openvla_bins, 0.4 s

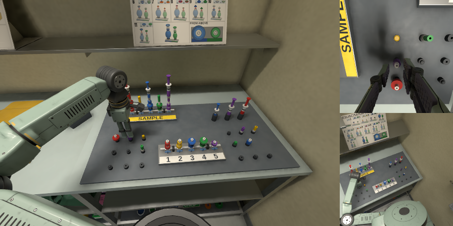R -179 75 600, 0 74 67, 7 67 -74, 29. Base. Camera 536, 0 -74 -67

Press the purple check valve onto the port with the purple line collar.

128 144 143 128 128 128 53 128 128 128
